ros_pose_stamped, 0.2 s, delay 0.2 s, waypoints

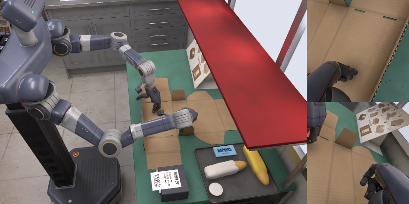R 647 -171 79, 6 10 -99, 46 88 12, 29, tips 16 17 106, 15 80 110, 6 43 74, -10 40 66, -21 39 60. L 477 14 44, -43 26 -86, -74 44 51, 96, tips 15 8 123, 21 -106 124, 4 -104 124, -12 -107 122, -28 -105 102. Base. Camera 423 -880 982, 7 69 -72, 99 -12 -1
right_pose: {position: {x: 0.6467, y: -0.1712, z: 0.0789}, orientation: {x: 0.236, y: 0.970, z: 0.055, w: 0.018}}
right_gripper: {position: 0.0293}
right_thumb: {thumb_x: 0.0163, thumb_y: 0.0174, thumb_z: 0.1065}
right_index: {index_x: 0.0154, index_y: 0.0800, index_z: 0.1102}
right_middle: {middle_x: 0.0063, middle_y: 0.0434, middle_z: 0.0741}
right_ring: {ring_x: -0.0098, ring_y: 0.0398, ring_z: 0.0661}
right_little: {little_x: -0.0213, little_y: 0.0391, little_z: 0.0597}
left_pose: {position: {x: 0.4766, y: 0.0145, z: 0.0439}, orientation: {x: 0.476, y: -0.839, z: -0.229, w: 0.126}}
left_gripper: {position: 0.0960}
left_thumb: {thumb_x: 0.0155, thumb_y: 0.0081, thumb_z: 0.1230}
left_index: {index_x: 0.0215, index_y: -0.1060, index_z: 0.1241}
left_middle: {middle_x: 0.0042, middle_y: -0.1042, middle_z: 0.1241}
left_ring: {ring_x: -0.0125, ring_y: -0.1067, ring_z: 0.1217}
left_little: {little_x: -0.0279, little_y: -0.1045, little_z: 0.1021}
base: {forward: 0.0000, left: 0.0000, turn_left: 0.000}

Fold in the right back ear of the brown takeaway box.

right_pose: {position: {x: 0.6509, y: -0.1141, z: 0.0497}, orientation: {x: 0.242, y: 0.969, z: 0.058, w: 0.014}}
right_gripper: {position: 0.0327}
right_thumb: {thumb_x: 0.0203, thumb_y: 0.0135, thumb_z: 0.1092}
right_index: {index_x: 0.0157, index_y: 0.0807, index_z: 0.1101}
right_middle: {middle_x: 0.0065, middle_y: 0.0434, middle_z: 0.0742}
right_ring: {ring_x: -0.0099, ring_y: 0.0399, ring_z: 0.0654}
right_little: {little_x: -0.0211, little_y: 0.0391, little_z: 0.0597}
left_pose: {position: {x: 0.4765, y: 0.0168, z: 0.0298}, orientation: {x: 0.472, y: -0.835, z: -0.246, w: 0.142}}
left_gripper: {position: 0.0959}
left_thumb: {thumb_x: 0.0156, thumb_y: 0.0081, thumb_z: 0.1236}
left_index: {index_x: 0.0224, index_y: -0.1155, index_z: 0.1196}
left_middle: {middle_x: 0.0037, middle_y: -0.1326, middle_z: 0.1166}
left_ring: {ring_x: -0.0124, ring_y: -0.1073, ring_z: 0.1222}
left_little: {little_x: -0.0276, little_y: -0.1045, little_z: 0.1022}
base: {forward: -0.0001, left: 0.0001, turn_left: -0.001}
